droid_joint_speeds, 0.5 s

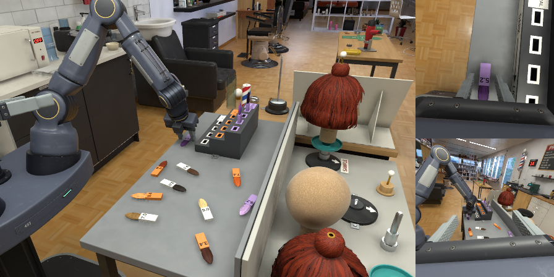R joints 40 -12 26 126 76 79 47, 343 -88 358, 30 95 -7, 93 -27 24, 110. L joints 24 26 1 111 -68 47 -60, 388 456 19, -2 44 -90, 100 4 -1, 42. Torso joints 468. Base. Camera 836 -460 559, -32 82 -48, 93 36 -2

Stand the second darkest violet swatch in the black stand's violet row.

[0.00, 0.00, 0.00, 0.00, 0.00, 0.00, 0.00, 0.00, 0.00, 0.00, 0.00, 0.00, 0.00, 0.00, 0.00, 0.99, 0.000, 0.000, 0.000, 0.000]
